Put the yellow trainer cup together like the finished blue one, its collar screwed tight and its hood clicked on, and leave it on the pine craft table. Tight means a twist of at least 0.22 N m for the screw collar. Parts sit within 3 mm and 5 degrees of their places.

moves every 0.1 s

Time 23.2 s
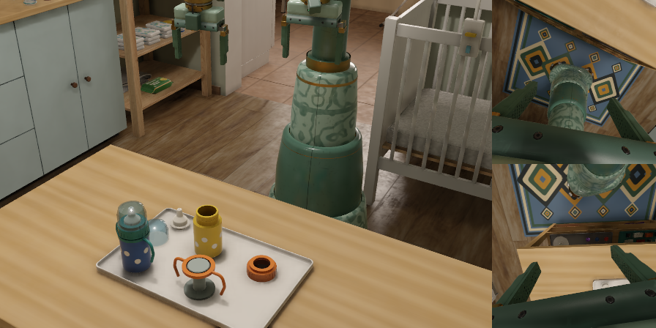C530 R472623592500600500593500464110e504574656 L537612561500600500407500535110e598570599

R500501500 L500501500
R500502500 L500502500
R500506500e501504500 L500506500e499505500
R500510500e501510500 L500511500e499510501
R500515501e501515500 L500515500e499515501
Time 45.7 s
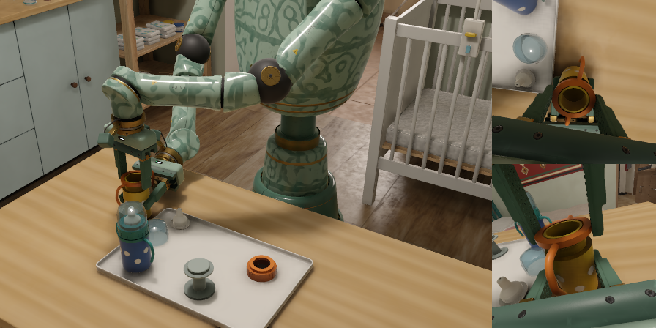C530 R436680519457520412410500544053e465629627 L439668520500600500419500558061e512610524

L500506500
L500506500
L500505500
L500506500
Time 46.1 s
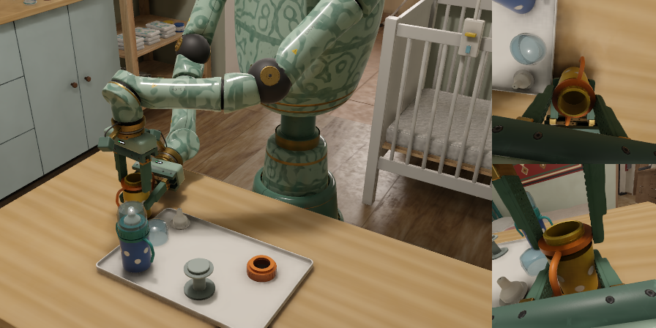C530 R436680519457520412410500544053e465629627 L439670520500600500419500558061e511610525

L500506501
L500506501
L501506500
L501506500
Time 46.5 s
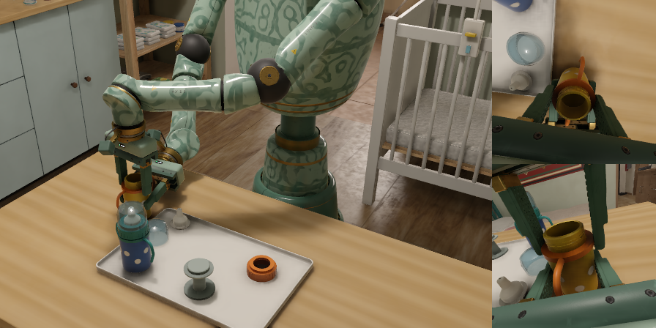C530 R436680519457520412410500544053e465629627 L439672520500600500419500558061e511610525

L500501500
hold
hold
hold
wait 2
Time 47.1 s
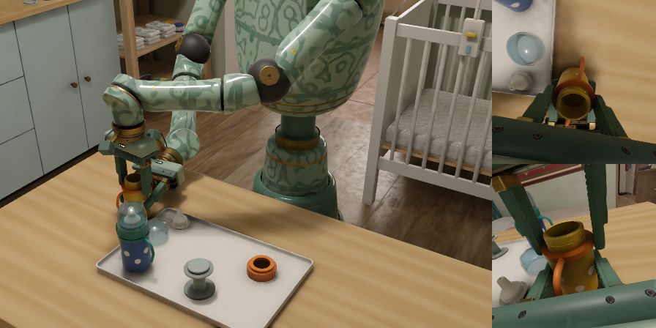C530 R436680519457520412410500544053e465629627 L439672520500600500419500558061e511610526

L500501500500500500514
hold
hold
hold
hold
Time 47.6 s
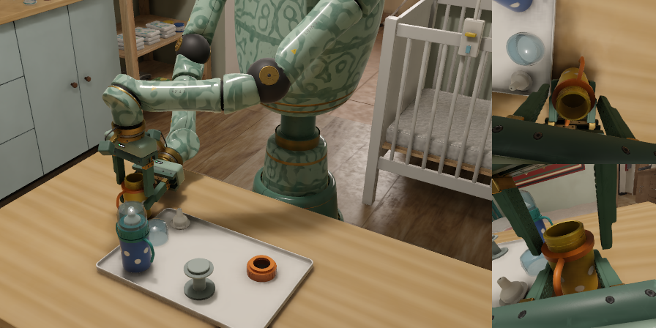C530 R436680518457520412410500544053e465629627 L439672520500600500419500558075e511610526

L501495500
L502487500
L507477498
L513469495
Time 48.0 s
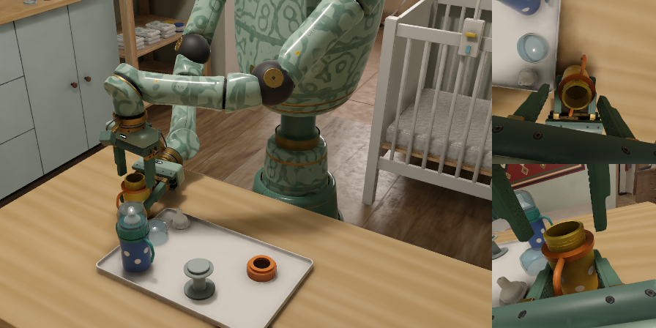C530 R436680519457520412410500544053e465629627 L441664520499600500419500558075e513611524

L525472489
L537482485
L543498483
L542513483
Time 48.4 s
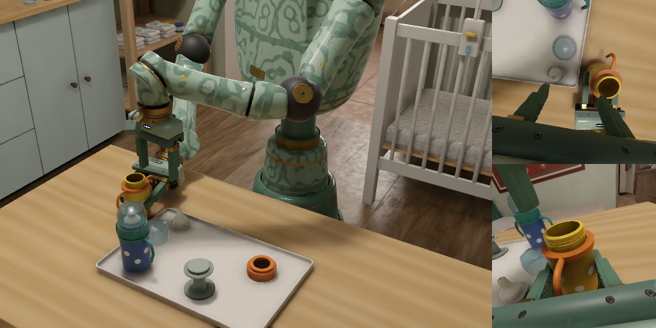C530 R437680518457520412410500544053e465629627 L456659513499600499419499558075e526616515

L533527486
L521536491
L511533496
L505525499
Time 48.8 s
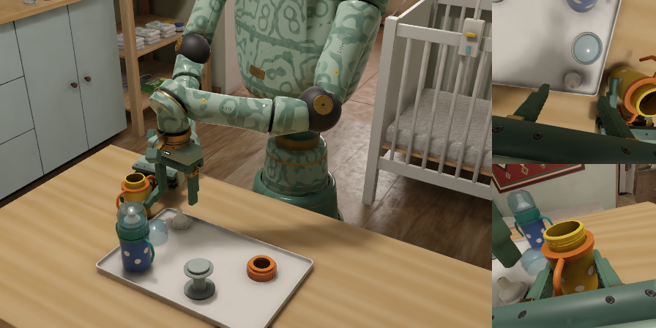C530 R436680519457520412410500544053e465629627 L464671510500600500419500558075e536621514

L502514500
L500506500
hold
hold
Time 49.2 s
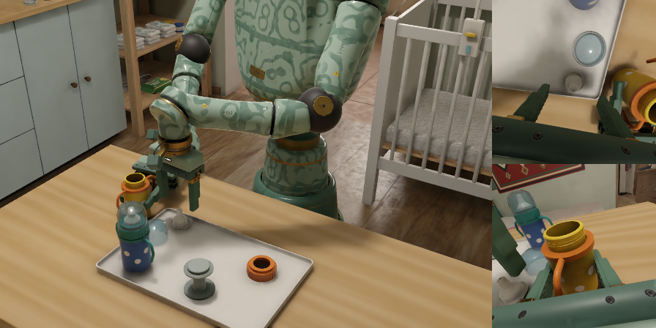C530 R436680519457520412410500544053e465629627 L464674510500600500419500558075e536622515

L500509500500500500474
L500518499
L500523499
L500523499
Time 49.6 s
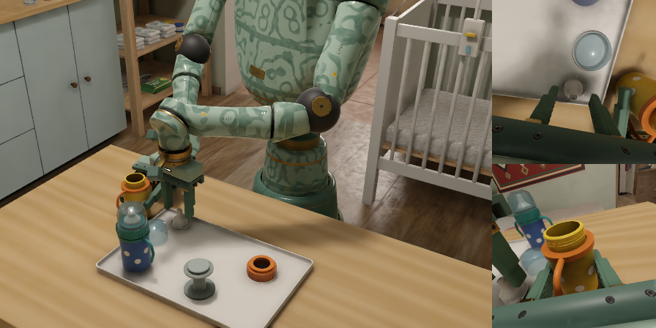C530 R436680518457520412410500544053e465629627 L464681509500600500419500558049e536622516

L501520500
L501515500
L500508500
hold
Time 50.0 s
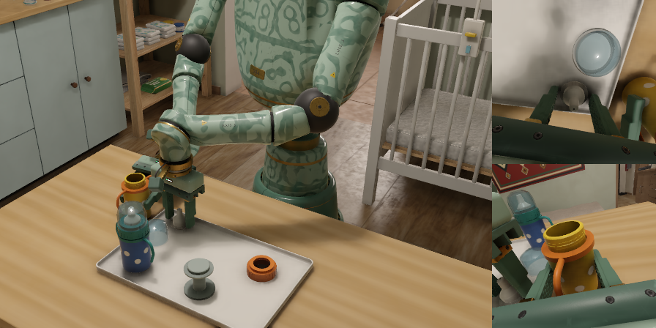C530 R436680518457520412410500544053e465629627 L464686509500600500419500558049e535623517

hold
hold
L500501500500500500460
L500501500500500500460
L500500500500500500460
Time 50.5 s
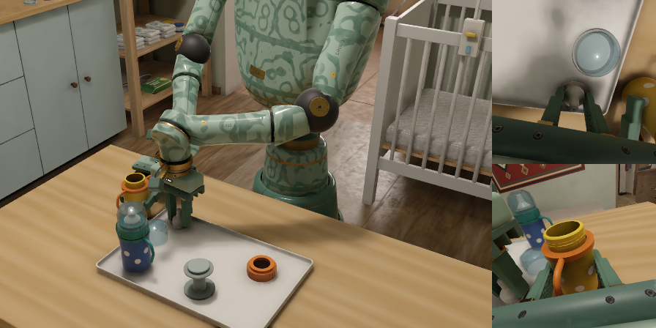C530 R436680519457520412410500544053e465629627 L464686509500600500419500558030e535623518

L500500500500500500490
L500499500500500500490
L500493501500500500490
L500485501
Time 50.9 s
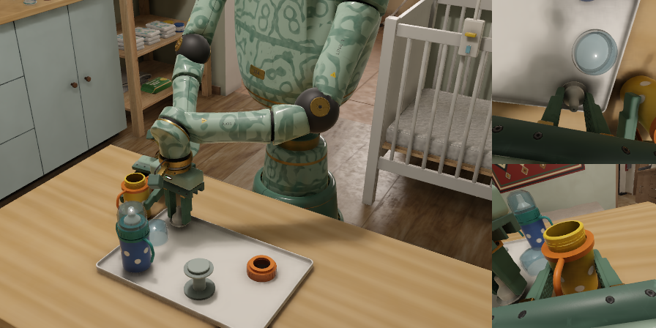C530 R436680518457520412410500544053e465629627 L464683509500600500419500558030e535623517

L499472501500498500500
L496459502500495500500
L491452505500490500500
L483452508500485500500
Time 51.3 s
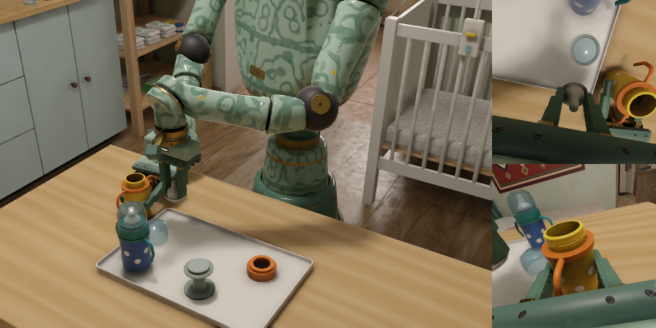C530 R437680518457520412410500544053e465629627 L461666511499600500413499550030e534621515

L471462513500482499500
L460475518500481499500
L457490519500486500500
L461501517500492501500
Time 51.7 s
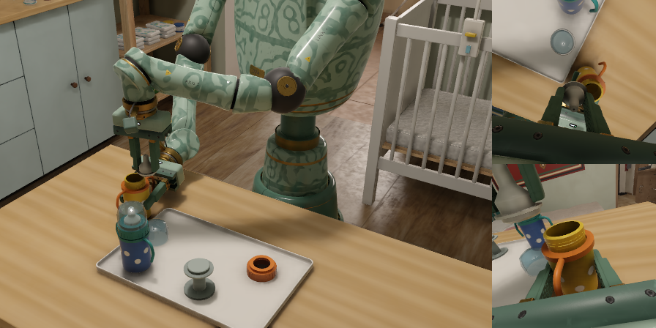C530 R436680519457520412410500544053e465629627 L445657518501600500404501529030e518613519

L474508512
L486510507
L494508503
hold
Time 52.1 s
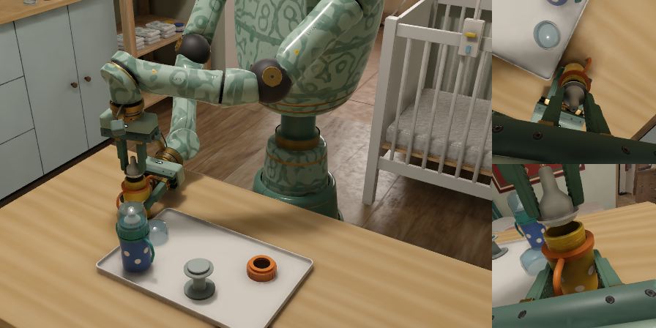C530 R437680518457520412410500544053e465629627 L439660520500600500404500527030e512610524

hold
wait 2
L501502499
L501504499
L501506499
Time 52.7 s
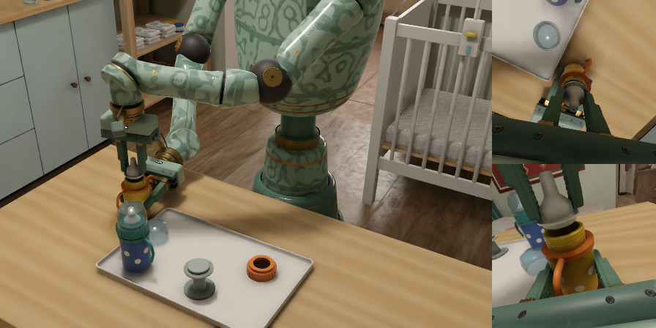C530 R436680519457520412410500544053e465629627 L440661520500600500404500527030e512610524

L500506500
L500506501
L500506501
L500506500
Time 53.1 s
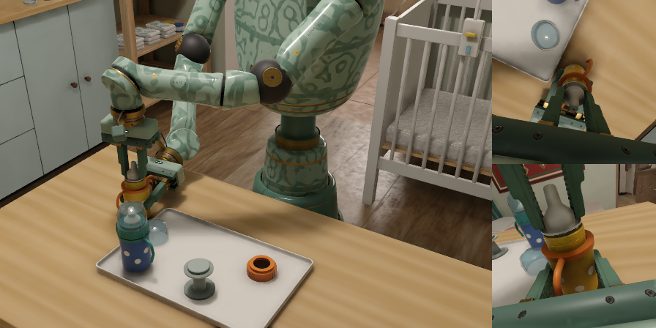C530 R436680519457520412410500544053e465629627 L440663520500600500404500527030e512610524

L500506500
L500506500
L500501500
hold
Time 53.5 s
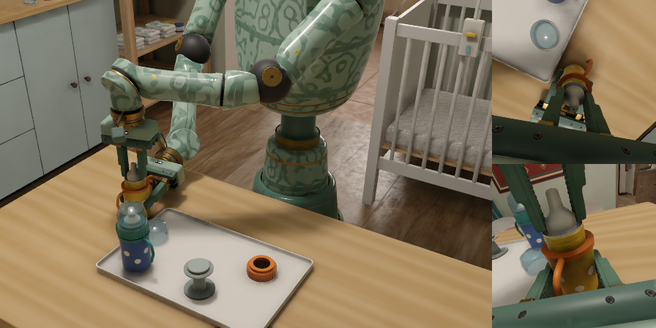C530 R436680518457520412410500544053e465629627 L439663520500600500404500527030e512610525

hold
hold
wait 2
L501501500500500500540
L501501500500500500540
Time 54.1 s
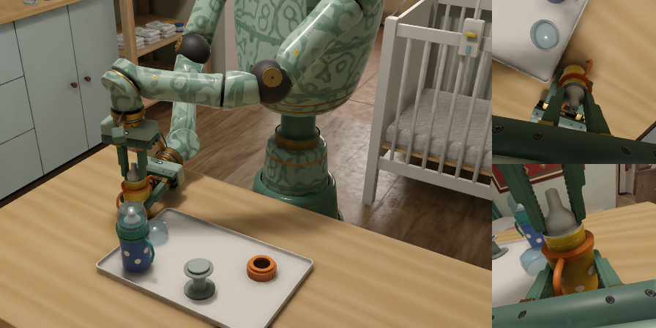C530 R436680518457520412410500544053e465629627 L440663520500600500404500527044e512610524

L500501500500500500540
L500501500500500500516
hold
hold
L500499500
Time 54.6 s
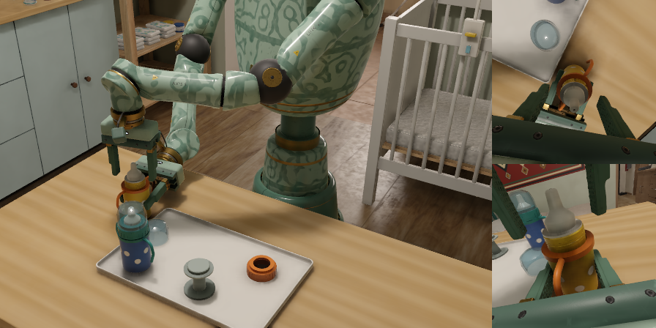C530 R436680519457520412410500544053e465629627 L440664520500600500404500527075e512610524

L501492500
L504483498
L512475492
L521470485
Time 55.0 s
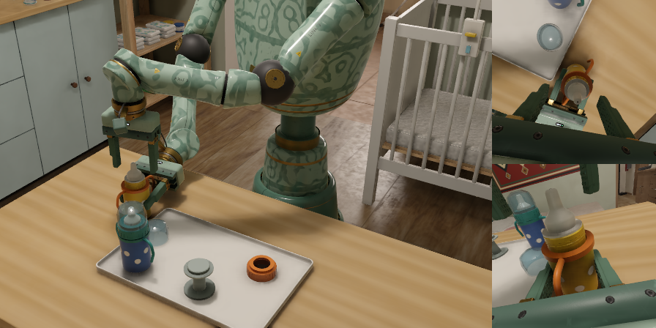C530 R436680519457520412410500544053e465629627 L442657518499600500404500527075e514611522

L531473478500497500500
L538479473500494499500
L542487469500492499500e536497465
L543492468500491499500e541492462
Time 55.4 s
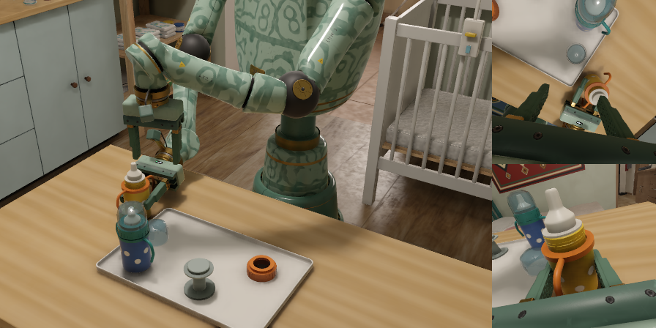C530 R436680519457520412410500544053e465629627 L456647508499600499402499520075e526612510

L545497468501490499500
L545499469501489499500
L545501469501488499500
L545503469501488499500e542496485
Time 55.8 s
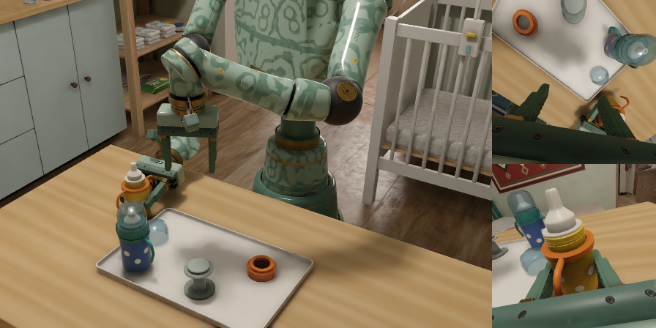C530 R436680519457520412410500544053e465629627 L475645494499600499400499505075e545610499

L544505468500488499500e541498490
L543509468500488499500e540499493
L542515470500489499500e539500496
L540521472500490500500e536502501
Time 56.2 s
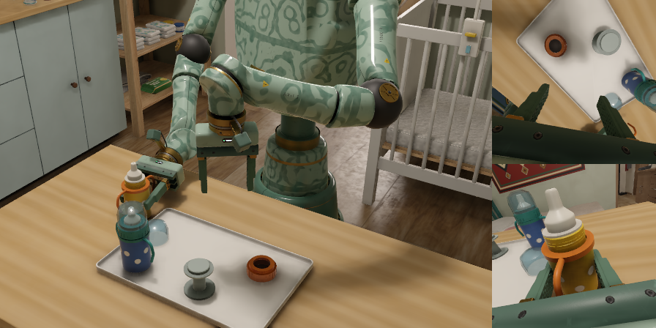C530 R437680518457520412410500544053e465629627 L493649481500600500401500488075e562610496

L536529474500491500500e530507507
L531536478500492500500
L522541484500494499500
L514542490
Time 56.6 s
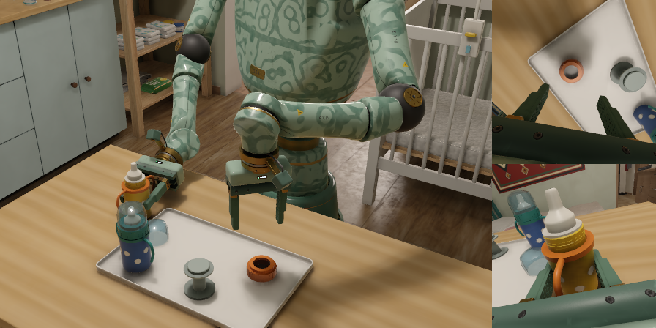C530 R437680518457520412410500544053e465629627 L506663471500600500403500476075e572614500

L507535495499499500500
L503524498
L500512500
L500505501
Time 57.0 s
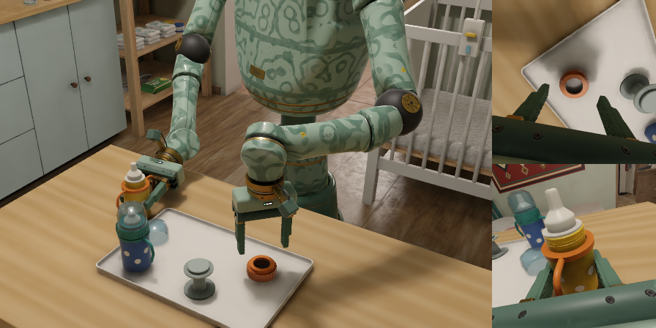C530 R437680519457520412410500544053e465629627 L508673470500600500403500475075e572617503

hold
hold
L500507501
L500514501
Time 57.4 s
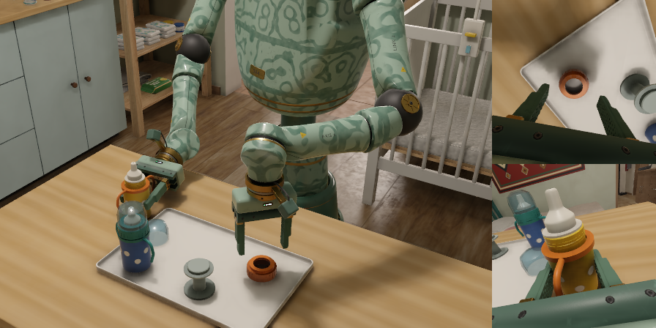C530 R437680519457520412410500544053e465629627 L508674470500600499403500475075e572617503

L499521501
L499525500
L500523500500500500500
L500518501
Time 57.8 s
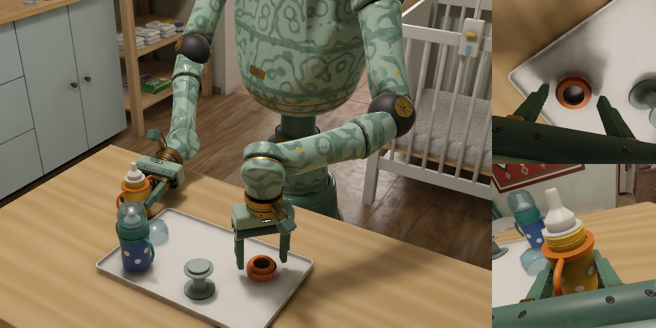C530 R436680518457520412410500544053e465629627 L508683470500600500403500475075e570620505

L500513501
L500510501
L501506500
L500503500
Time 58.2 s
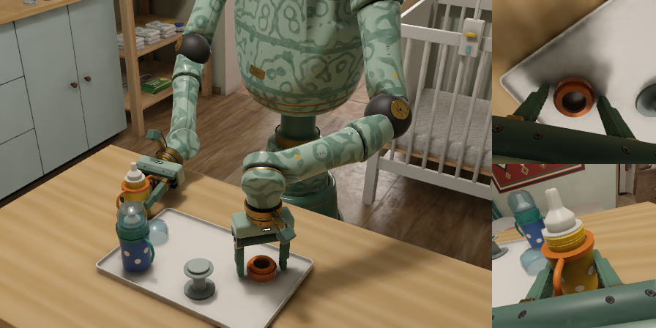C530 R436680518457520412410500544053e465629627 L508688470500600500403500475075e569621507

L500501500
hold
L500500500500500500460
L500501500500500500460
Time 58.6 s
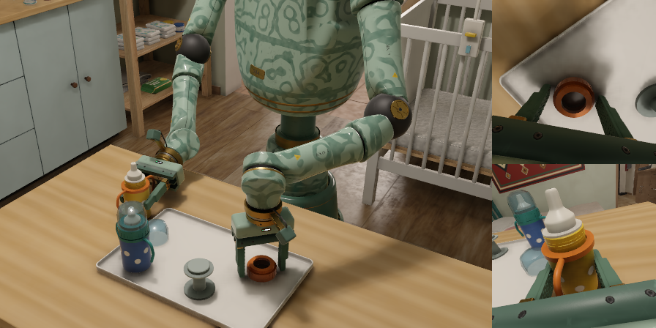C530 R436680519457520412410500544053e465629627 L508687470500600500403500475057e569621507

L500501500500500500460
L500501500500500500490
L500500500500500500490
L500494500500500500490
L501486500
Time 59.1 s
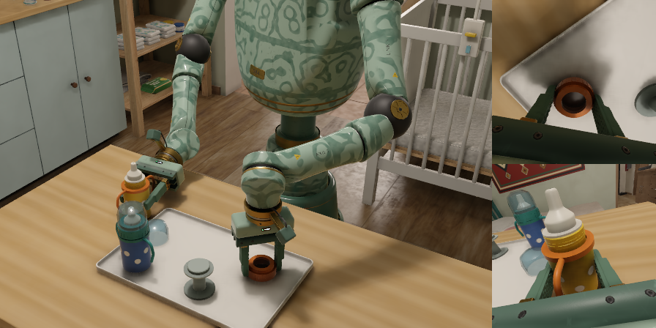C530 R436680518457520412410500544053e465629627 L508686470500600500403500475056e569621506

L500474501
L499463502
L496454503e504489489
L493450505
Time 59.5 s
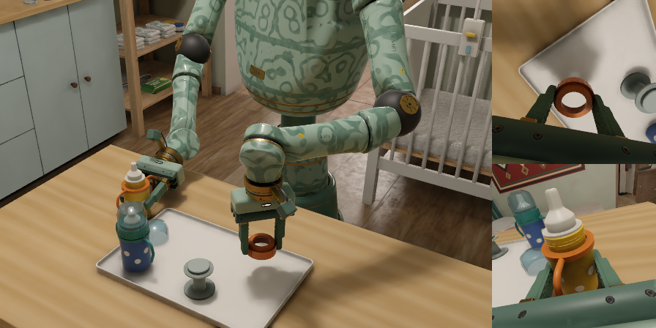C530 R437680518457520412410500544053e465629627 L507671471500600499403499475056e572617503

L488450509501498499500
L482453513501495499500
L475458518500493500500
L470463522500492500500
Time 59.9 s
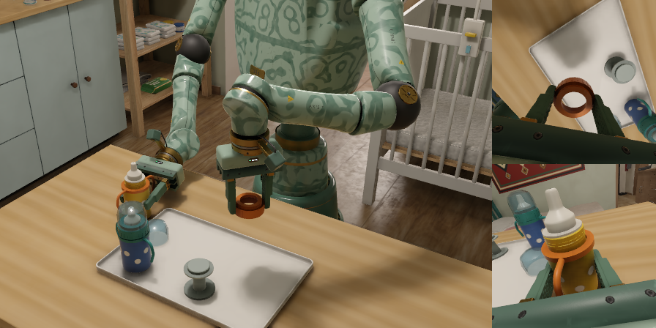C530 R437680518457520412410500544053e465629627 L500651476500600499405500470056e568610496

L464471526501492500500
L460479529501491500500e466478488
L458486531500490500500e464479491
L458491531500490501500e462481495
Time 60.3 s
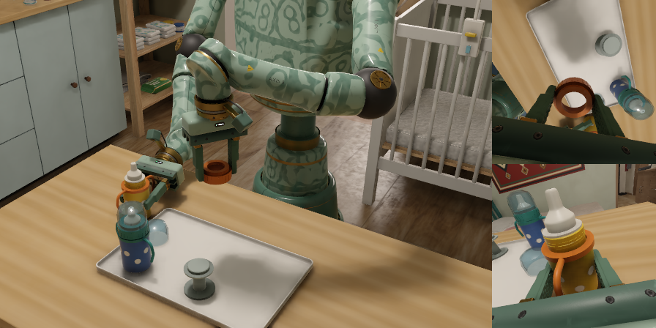C530 R436680518457520412410500544053e465629627 L483642488501600499410501457056e554602492

L460496530501492501500e465468490
L464499527501493501500e467447485
L466502526500492501500e464435488
L464503527500492501500e456434499
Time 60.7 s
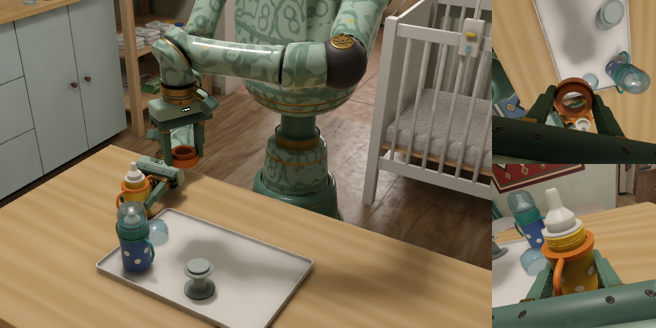C530 R436680518457520412410500544053e465629627 L467641500501600500415501447056e538583488

L461505528500492501500e450443512
L458508528500492501500e450459523
L458514528500494501500e453480530
L461522527500496501500e458503533
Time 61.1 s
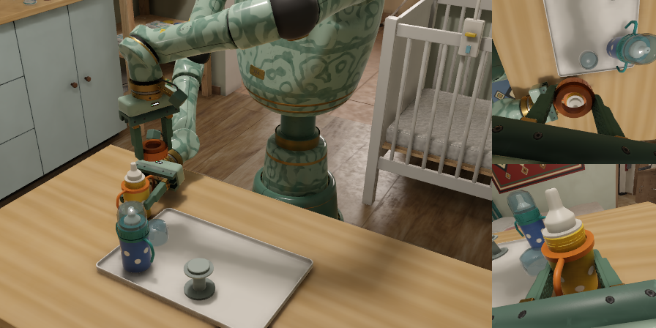C530 R436680519457520412410500544053e465629627 L450644512501600500422501438056e516567497

L467529525
L476533519
L486531512
L494524505
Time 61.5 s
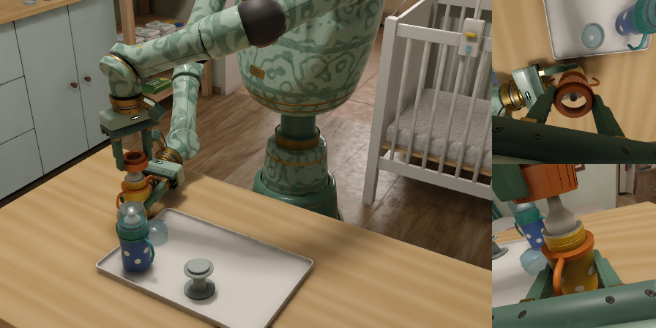C530 R436680519457520412410500544053e465629626 L440657520501600500423501436056e505575508

L498516502
hold
hold
L500501501
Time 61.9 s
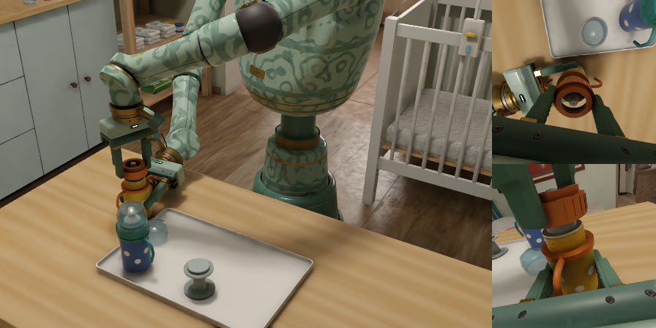C530 R436680519457520412410500544053e465629627 L439660520501600500423500436056e505578510

hold
hold
L501503500
L501504500
L501506500
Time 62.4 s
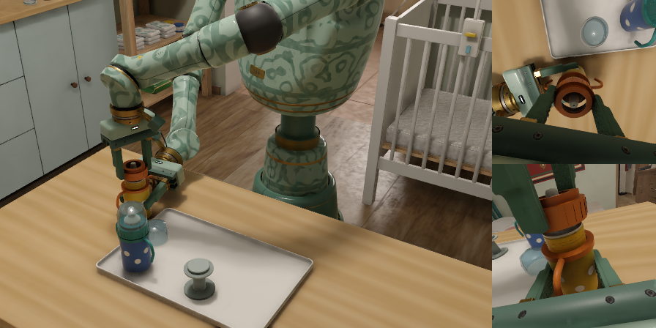C530 R436680519457520412410500544053e465629627 L439661520500600500423500436056e505579510

L500506501
L500506501
L501506500
L501507500
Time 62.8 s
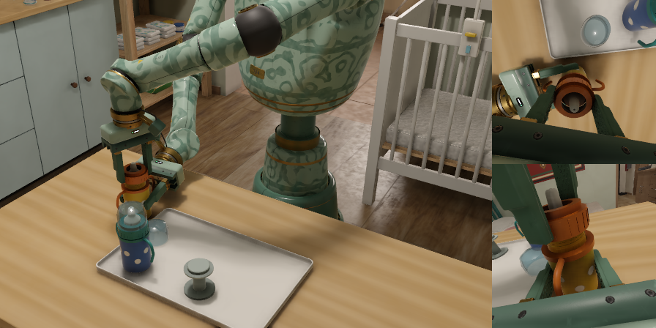C530 R436680519457520412410500544053e465629627 L440664520501600500423500436056e505580511

L500507500
L500506500
L500506500
L501507500
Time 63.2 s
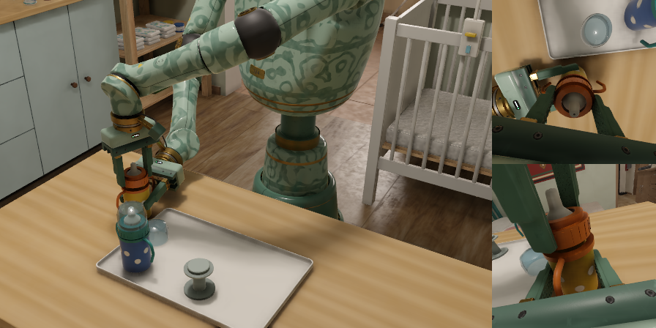C530 R436680518457520412410500544053e465629626 L439666520500600500423500436056e504582511

L500501500
hold
L500501500
hold
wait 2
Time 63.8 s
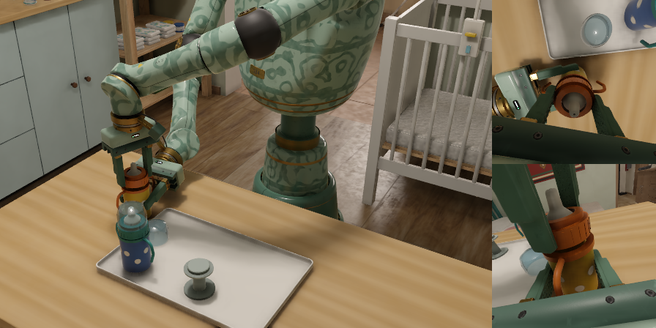C530 R436680518457520412410500544053e465629626 L439666520500600500423500436056e504582511

L500501500500523500500
L500501500500546500500
L500502500500555500500
L500502500500555500500
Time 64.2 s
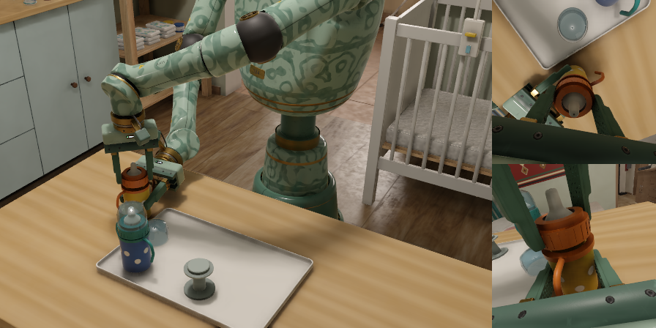C530 R436680518457520412410500544053e465629626 L439666520500600500401500484055e505584511

L501502500500556500500
L501502500500556500500e500502499
L500502500500556499500
L500502500500556499500
